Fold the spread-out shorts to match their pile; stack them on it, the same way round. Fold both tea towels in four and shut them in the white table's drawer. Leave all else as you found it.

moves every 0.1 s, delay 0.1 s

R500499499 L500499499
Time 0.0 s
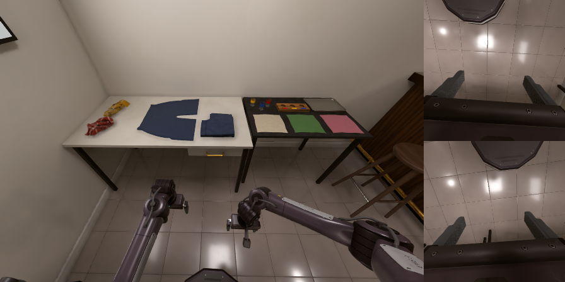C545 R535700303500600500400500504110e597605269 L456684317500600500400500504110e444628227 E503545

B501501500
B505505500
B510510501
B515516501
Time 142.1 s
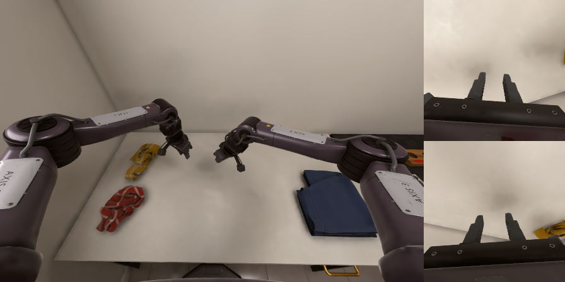C546 R509649365478591536415500447040e586567301 L465647368511598514419500559032e414556301 E500546

R459499510e458499513 L459500509501498499500
R461499510500499500500 L461499508501498499500
R469498508501499500500 L469498506
R479498505501499500500 L479499504501500500500
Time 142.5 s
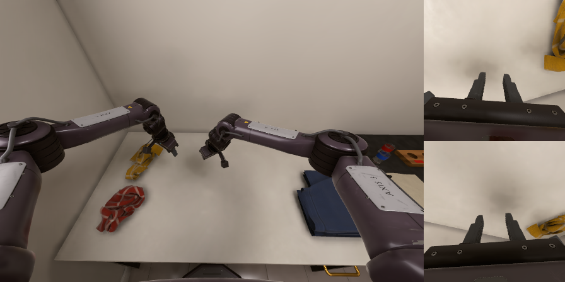C546 R493650369478591535416500446040e571568305 L449648371512598516418501557032e408556297 E500546

R491498502 L490499501
hold
R502499499
hold
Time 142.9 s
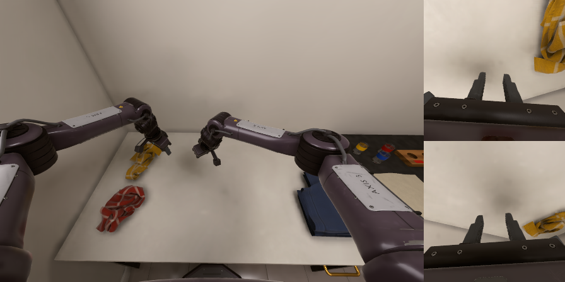C546 R487649371477591535416501445040e565568306 L443648373512598517418501557032e406556296 E500546

hold
hold
L501498498
hold
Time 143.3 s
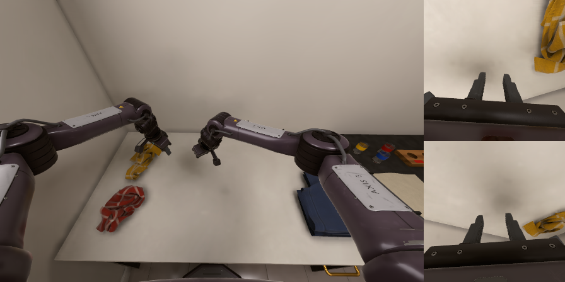C546 R487649371477591536416501445040e564568306 L443648373512598517418501557032e406556296 E500546

hold
hold
B502501502
B508503508
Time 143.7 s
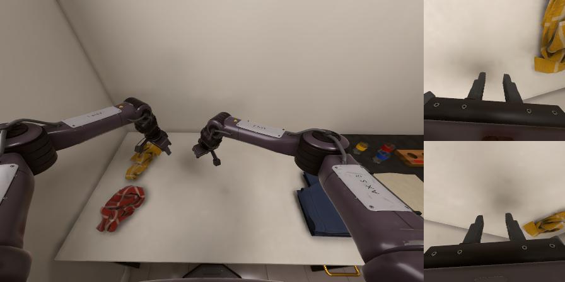C546 R487649371477591536416501445040e564568306 L443648373512598517418501557032e406556296 E500546

B517507517
B525511526
B531515533
B536517538
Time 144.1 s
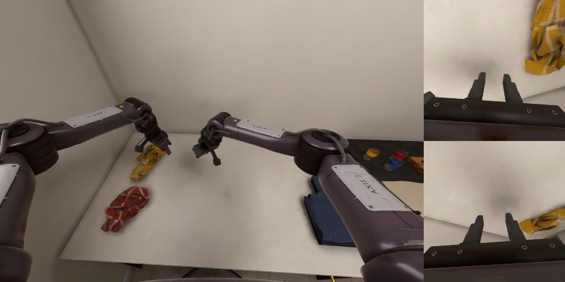C546 R487649372477590536416500445040e563568308 L442647374512598517418500557032e405556298 E500546

B539518540
B538518540
L501497496501500500500 B536517538
B532515534
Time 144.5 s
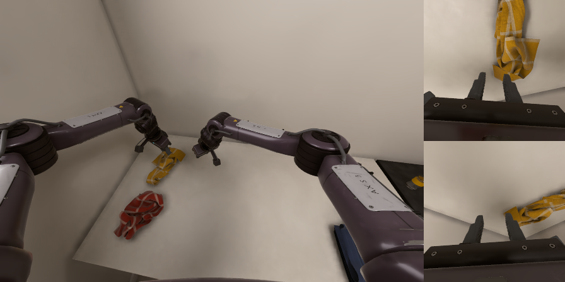C546 R487650371477591535416500445040e564568306 L443648373512598516418501557032e406556295 E500546

B527513529
B519510521
B511505512
hold
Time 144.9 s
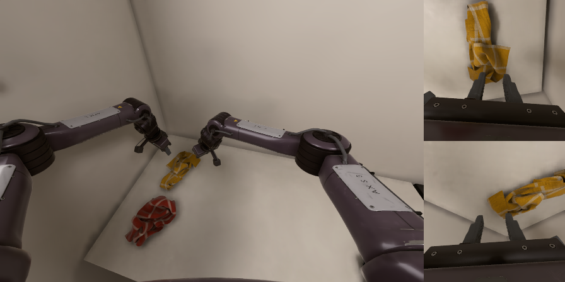C546 R487649370477591535416501445040e564568307 L443648372512598517418500557032e404556294 E500546

hold
R503498497
hold
hold
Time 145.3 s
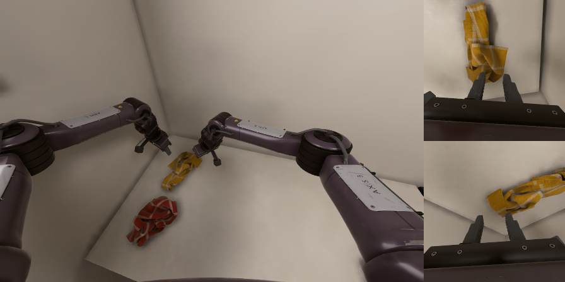C546 R487649371477591536416501445040e565568307 L443647373512598517418500557032e404556296 E500546

L499501501
hold
hold
hold
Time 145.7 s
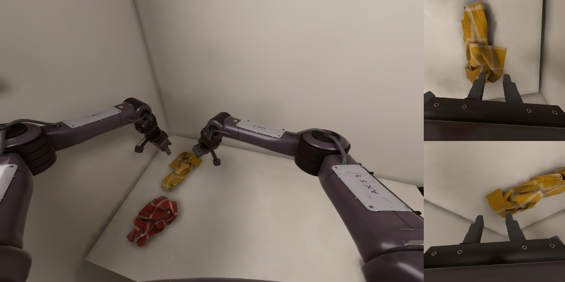C546 R487650371477591535416501445040e565568306 L443648373512598517418500557032e406556295 E500546

hold
R501501499 L501501499
R500507499e496508500 L500507499e505509503
R501515499e497516500 L501515498e504517503
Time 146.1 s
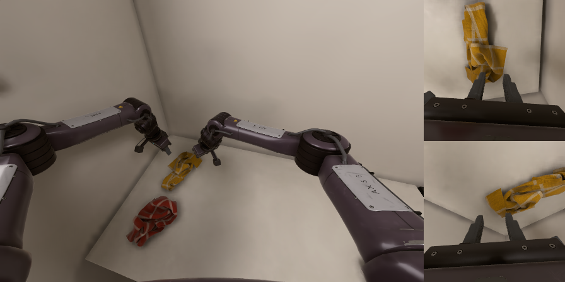C546 R487650371477591536416501445040e564568307 L443648373512598517418500557032e405556296 E500546

R501521498e497522500 L501521498e504522502
R501522499e497523500 L501521499e505523503
R501519498e497522500 L501519499e504522503
R501513498e498517500 L501513498e504518502
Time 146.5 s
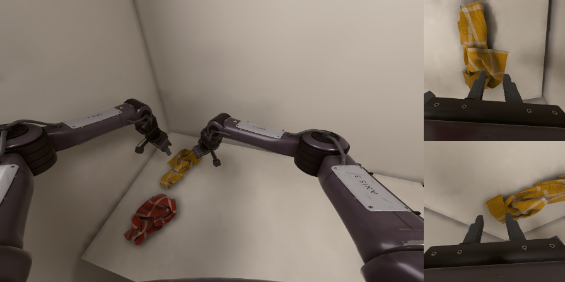C546 R487650371477591536416501445040e564569306 L443648373512598517418500557032e406556296 E500546

hold
hold
hold
hold
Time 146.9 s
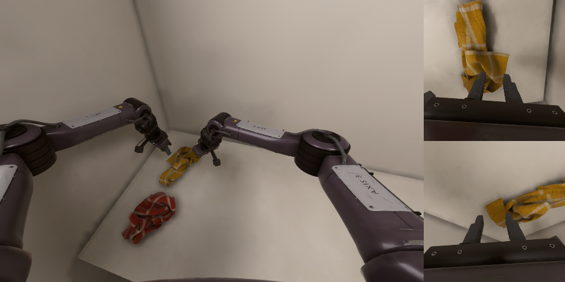C546 R487650371477591536416501445040e565569306 L443648373512598517418500557032e405556295 E500546

hold
R501501499 L501500499
R501505499e497507501 L501505499e504507503
R501512498e497514501 L501512498e504515503
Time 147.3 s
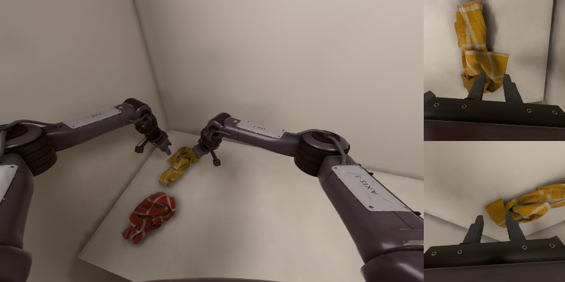C546 R487650371477591536416501445040e564569306 L443648373512598517418500557032e405557296 E500546

R501516498e497519500 L501516498e504520502
R501514500e497516500 L501514499e504517502
R501509499e497511500 L500509499e504511503
hold
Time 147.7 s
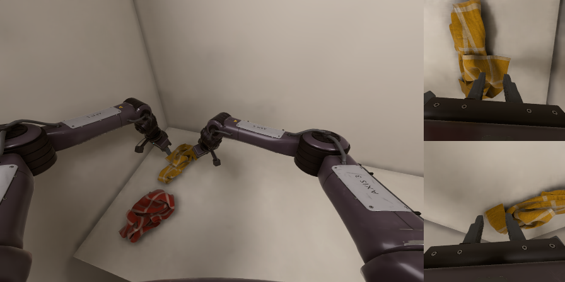C546 R487650371477591535416501445040e564569306 L443648373512598517418500557032e405557296 E500546

hold
hold
L501500498
L501500499500500500503
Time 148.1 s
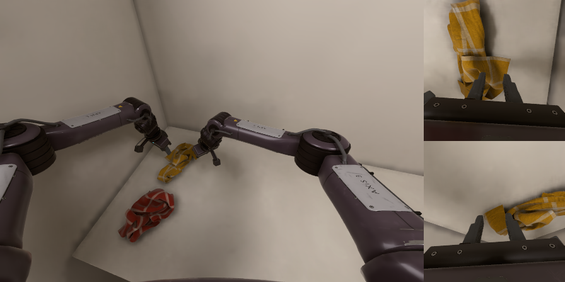C546 R487649371477591536416501445040e564568307 L443647373512598517418500557032e405556296 E500546

R499500502500498500500 L501501500
R497500506501495501500 L500501502500501500500
R493501511502492502500 L499504503500502500500
R490504514502488502500 L499507505500503501500
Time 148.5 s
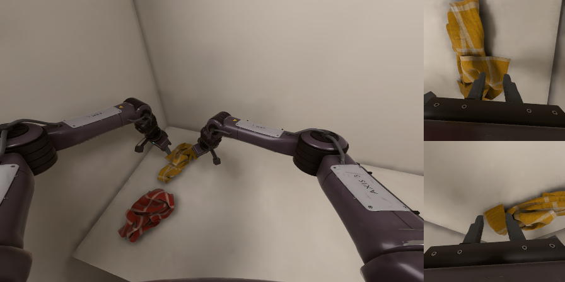C546 R486649372476591535418501443040e563568307 L443648373512598517418500557032e406556296 E500546

R489507515502486502500 L499511505500504501500
R489509514502486503500 L499513505500504500500
R491511511502486503500 L499514503500503500500
R492511508503486503500 L500514502501503500500
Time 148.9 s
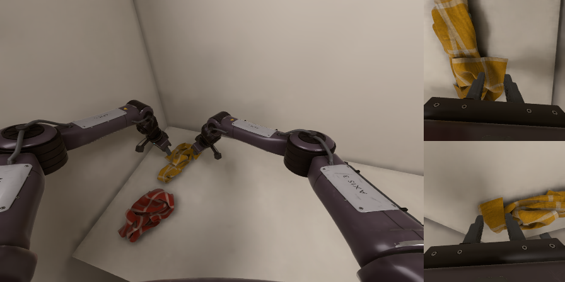C546 R481653379466589532431499427040e557569306 L442653376513598516421500562035e410559298 E500546

R493513506503490502500 L502516500
R495517504501495501500 L501518499500501500500
R496518502 L501518499
R498514501 L501515499
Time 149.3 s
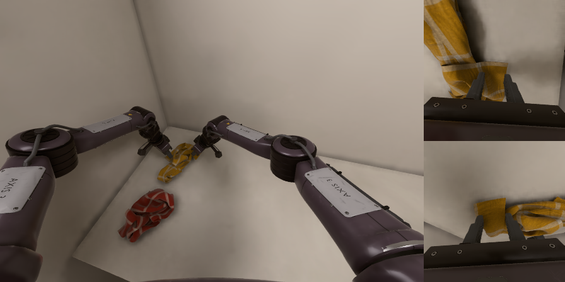C546 R477660383459587528443500418040e547573305 L442660377514598516423500564035e413563299 E500546

R500508498 L501509498
R502502497
hold
hold
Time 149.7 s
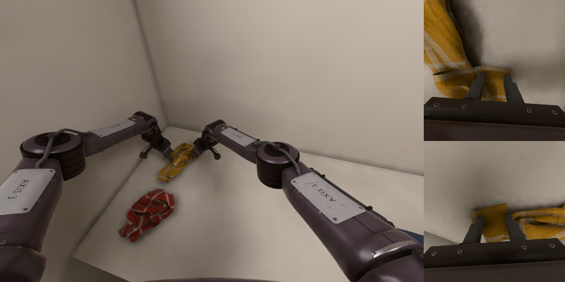C546 R476664384459587528443500418040e540575302 L442665377514598516423500564035e415566299 E500546

hold
hold
R502501496 L501501498
R502503497 L501503498
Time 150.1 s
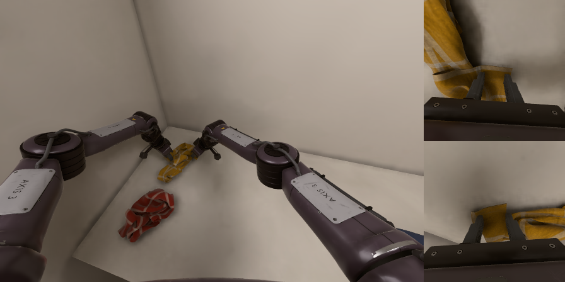C546 R476664384459587528443500418040e540575302 L442665377514598516423500564035e415566300 E500546

R502503497 L501504498
R502502497 L500504498
R503502496 L500503498
R503502495
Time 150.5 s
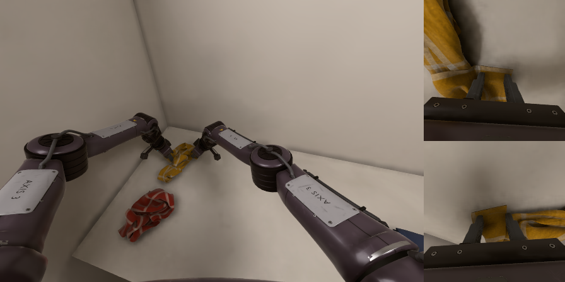C546 R476666385459587528443500418040e537577302 L442667378514598516423500564035e416567300 E500546

hold
hold
R503502495500500500497 L500503498500500501497
R503503495500501500496
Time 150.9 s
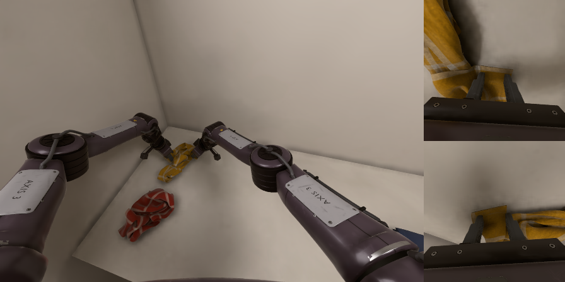C546 R476666385459586529443500418040e537577302 L442667378514598516423500564035e416567301 E500546

R503503496499501500508
L500503498500500500508
R502503495499500499497 L500503498500500500497
hold
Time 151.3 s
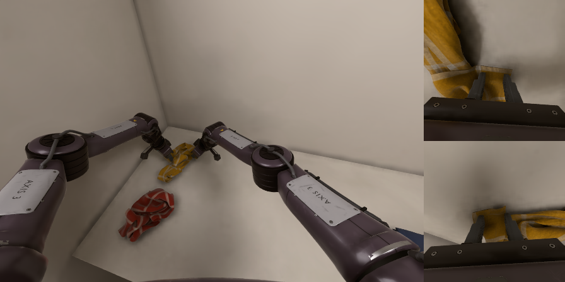C546 R476666385459586529443501418036e537577302 L442666378513598516423500564032e416567301 E500546

R502503495499500500500
L500503498499500500508
R503503495499500500497
L500503498500500501497
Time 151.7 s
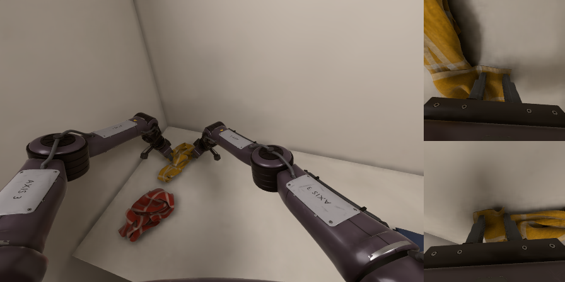C546 R476666385459586529443501418031e537577302 L442666378514598516423501564029e416567301 E500546

R502503495499500500497
hold
R502503495499500500497 L501503497500500500508
hold
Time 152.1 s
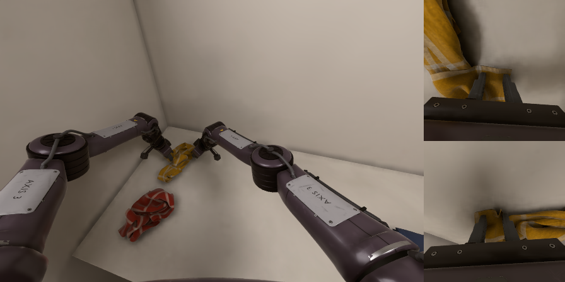C546 R476666385459586529443501418025e537577302 L442666378513598516423500564029e416567301 E500546

R502503495499500500497 L500503498500500500497
hold
R502503494499500500497
hold
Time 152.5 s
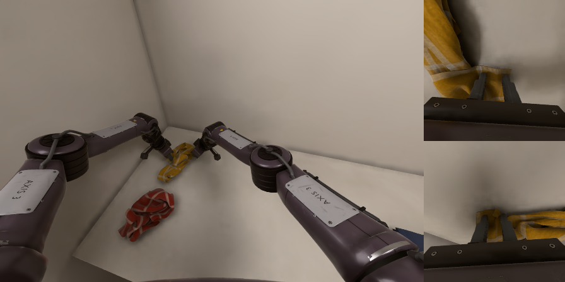C546 R476666385459586529443501418022e536577302 L442666379514598517423500564029e416567301 E500546

R502503495499500500497 L500503497499500500497
hold
R502503494499500500497 L500503497500500501497
hold
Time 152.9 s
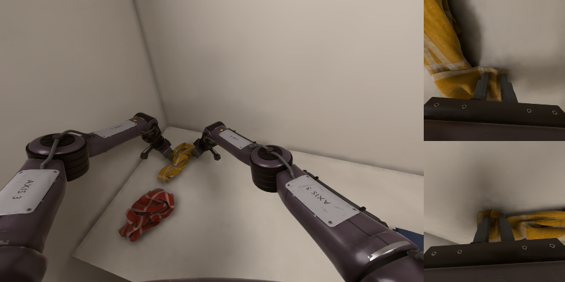C546 R476666385459586529443501418014e536577302 L442666378514598516423500564018e416567301 E500546

R502503494499500500497 L501503498499500500497
hold
R502503495499500500497 L500503497500500500497
hold
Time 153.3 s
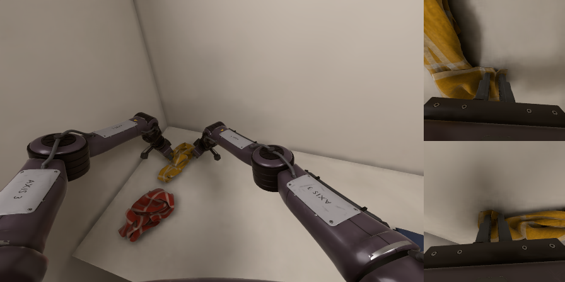C546 R476666385459586530443501418012e537577302 L442666378514598516423500564015e417567301 E500546

R502503494499500500497 L500503497500500500497
hold
L500503498499500501497
hold
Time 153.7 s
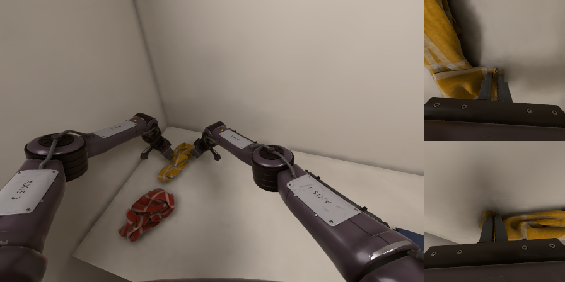C546 R476666385458586529443501418003e537577302 L442666378514598516423500564004e416567300 E500546

L501503497500500500497
hold
hold
L501503497499500500508
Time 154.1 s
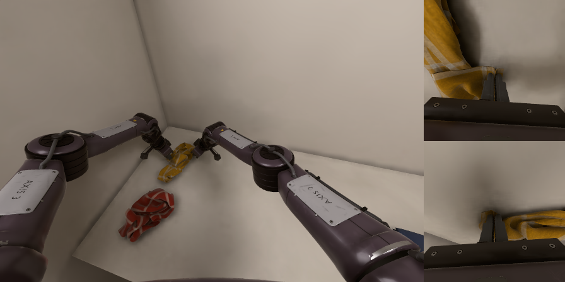C546 R476666385458586529443501418003e538577302 L442666378513598517423500564002e416567300 E500546

hold
hold
hold
hold
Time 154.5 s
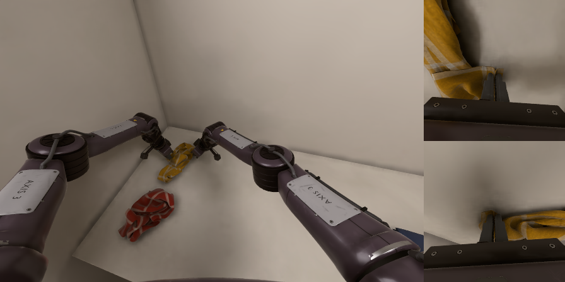C546 R476666385458586529443501418003e538577302 L442666378513598516423500564003e416567301 E500546

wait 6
R502500495499500500497 L501501497500501500504
R502498495 L501499497
hold
R503498495499500500504
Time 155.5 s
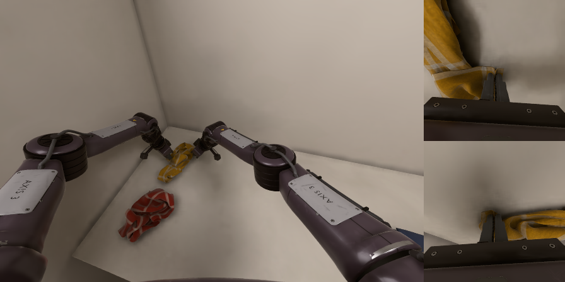C546 R476665384459586529443500418002e539577302 L442666378514598516424500564003e416566300 E500546

hold
hold
L501499498
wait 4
R502498496
R502495496e497496499 L501496498e507497503
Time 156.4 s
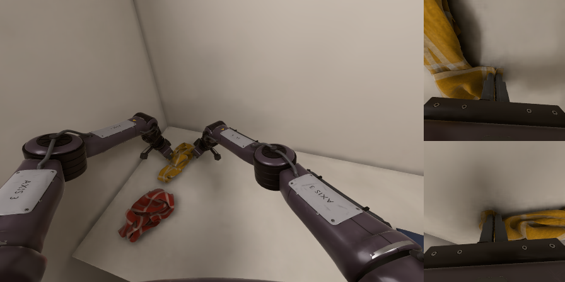C546 R477665384459587528443500418003e539576302 L442666377514598516424500564003e415566300 E500546

R502490496e497491499 L501490498e507491503
R502483496e496486498 L501483498e507486503
R502478496e496482499 L501478498e506483502
R503474496e500479500 L500474498e505480502
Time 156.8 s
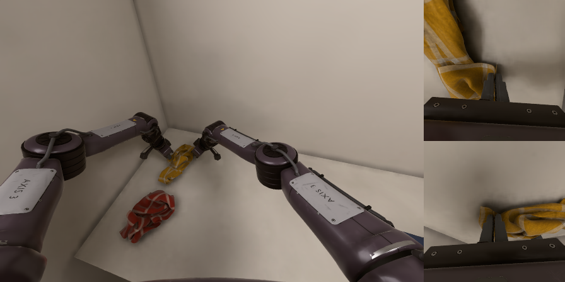C546 R476665384458586528443500418003e540577302 L442666377514598516424500565003e415567299 E500546

R503474496e500480500 L500475498e505480502
R502477496e496481499 L501478498e506482502
R502479496e494482498 L501480498e507484502
R501479496e493482498 L501479498e507483502
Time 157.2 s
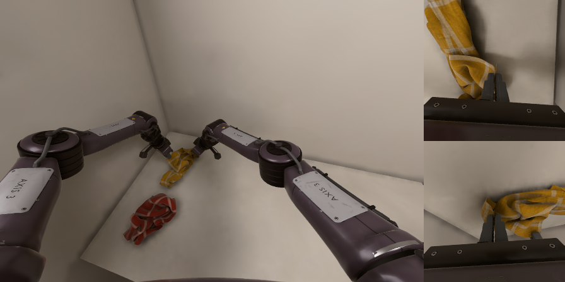C546 R477663384459587528443500418003e542576303 L442664377514598516424500564003e415566300 E500546

R502480496e492482497 L501480498e507483503
R502480497e492482498 L501480498e508482503
R502480497e493483498 L501481498e507484503
R502481496e494484498 L501481498e507485502
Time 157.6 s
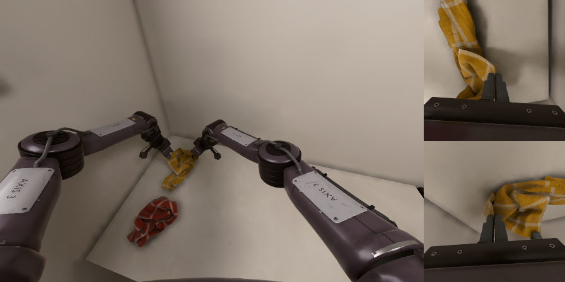C546 R477664384459587528443500418003e541576303 L442664377514598516424500564003e415565300 E500546

R503481496e494483498 L500481497e507485502
R502479496e494482498 L501479498e507483502
R502478496e494482498 L501479498e507483503
R502479496e493482498 L501480498e507483503
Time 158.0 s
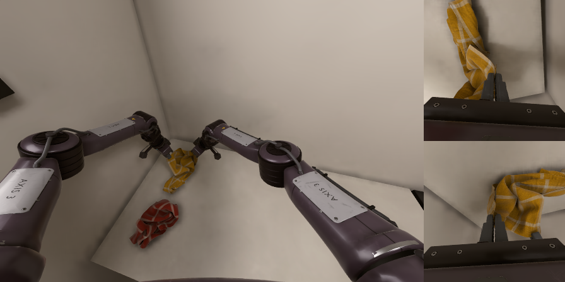C546 R476664384459587528443500418003e542576303 L442664377514598516424500564003e415566299 E500546

R502480496e493482498 L501480498e507484503
R502480497e492483497 L501481498e508484503
R503484496e488486495 L501485497e509486503
R502491496e486491495 L501491498e510492503
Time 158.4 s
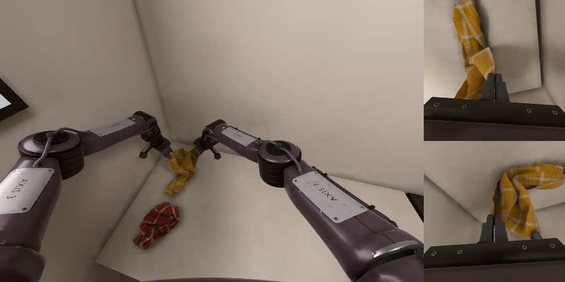C546 R477664384459587528443500418003e542576303 L442665377514598516424500564003e415566299 E500546

Re490497495
hold
L501498498
hold
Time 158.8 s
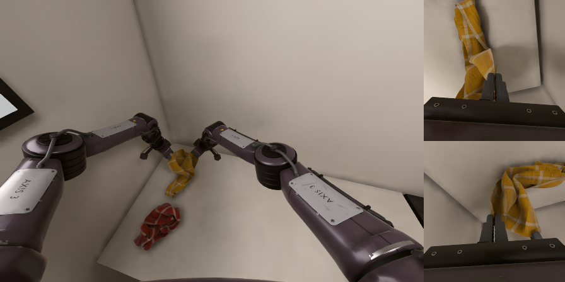C546 R477666384459587528443500418003e540576302 L442666377514598516424500564003e416566299 E500546

hold
hold
hold
hold
